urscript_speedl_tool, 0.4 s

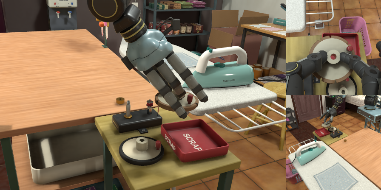R 95 281 672, 59 80 12, 26 -5 -96, 21, tips 0 -23 175, 30 95 176, 0 21 177, -30 95 176. Camera 432, 2 41 91, 100 -4 0

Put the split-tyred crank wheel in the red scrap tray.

speedl(in_tool([0.029, 0.038, 0.035, 0.10, 0.01, -0.10]), a=5)
rq_move(245)
set_thumb([0.000, 0.000, 0.000])
set_index([0.000, 0.000, 0.000])
set_middle([0.000, 0.000, 0.000])
set_ring([0.000, 0.000, 0.000])
